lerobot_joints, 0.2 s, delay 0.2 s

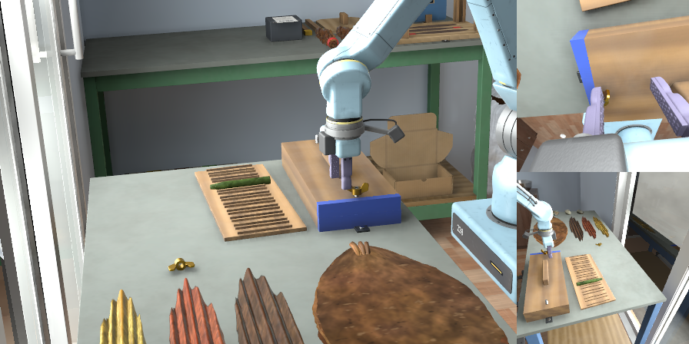R joints -17 18 -5 119 -11 50 -8, 460 91 81, 0 0 -100, 9 -100 0, 53. Torso joints 397. Camera 814 1495 627, -13 -93 -34, -99 16 -5
{"j1.pos": -17.1, "j2.pos": 17.8, "j3.pos": -5.3, "j4.pos": 119.0, "j5.pos": -10.7, "j6.pos": 50.4, "j7.pos": -8.4, "grip.pos": 74, "t1.pos": 396.5}

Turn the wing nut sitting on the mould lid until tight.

{"j1.pos": -16.9, "j2.pos": 13.9, "j3.pos": -5.5, "j4.pos": 125.3, "j5.pos": -10.5, "j6.pos": 47.5, "j7.pos": -7.7, "grip.pos": 74, "t1.pos": 396.6}
